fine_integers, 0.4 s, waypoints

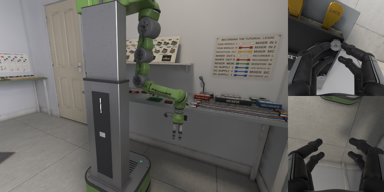R 36 -434 660, 0 0 -100, 98 22 0, 60, tips 18 -38 147, 18 38 147, -18 38 147, -18 -38 147. L 366 659 866, 6 2 -100, -34 94 0, 21, tips 19 18 146, 18 -19 147, -18 -14 144, -18 13 145. Base. Camera -763 -577 1107, 87 42 -24, 44 -90 2
3585,-43406,66031,19655,24486,9,6001,1844,-3814,14659,1842,3787,14676,-1842,3787,14676,-1842,-3789,14676,36613,65942,86634,-5266,30326,220,2095,1887,1791,14632,1842,-1904,14708,-1842,-1359,14446,-1842,1309,14479,0,0,0

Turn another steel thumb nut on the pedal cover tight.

3591,-43407,66032,19650,24494,-114,6088,1844,-3858,14664,1842,3821,14679,-1842,3822,14679,-1842,-3823,14679,36524,64481,86715,8595,29581,-281,597,1880,841,14328,1942,-190,14101,-1842,-513,14230,-1842,500,14181,44,-46,1
